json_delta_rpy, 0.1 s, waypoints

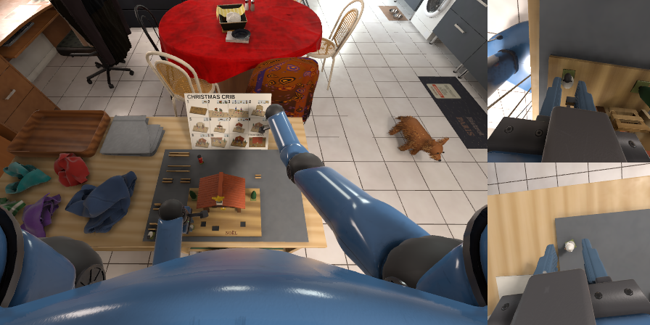R 663 -214 131, 3 -40 -91, -100 -8 0, 41. L 280 229 66, 1 -1 -100, 100 -4 1, 24. Base. Head 0 60. Camera 97 0 910, 50 0 -87, 0 -100 0

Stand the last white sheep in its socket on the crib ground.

{"right": {"position": {"x": -0.3, "y": 0.6, "z": -0.6}, "rotation": {"roll": -0.1, "pitch": 0.3, "yaw": 0.3}}, "left": {"position": {"x": -0.8, "y": 5.5, "z": 25.7}, "rotation": {"roll": -2.0, "pitch": -0.2, "yaw": -10.5}, "grip": 0.40}, "base": {"forward": -0.1, "left": 0.1, "turn_left": 0.0}, "head": {"pan": -0.3, "tilt": 0.0}}
